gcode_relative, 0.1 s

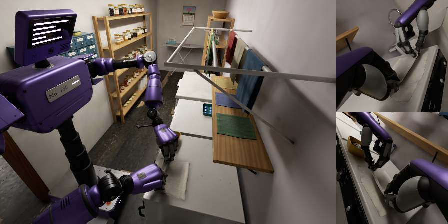R 769 -188 46, 29 29 -91, 66 63 41, 0, tips 27 72 216, 41 92 219, 10 91 218, -18 75 98, -39 73 89. L 786 1 45, 28 -30 -91, -64 66 -41, 0, tips 28 -74 215, 41 -94 219, 11 -92 218, -18 -75 98, -39 -73 89. Camera 922 -715 936, -17 81 -56, 98 22 3

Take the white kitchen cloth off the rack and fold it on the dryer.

G4 P0
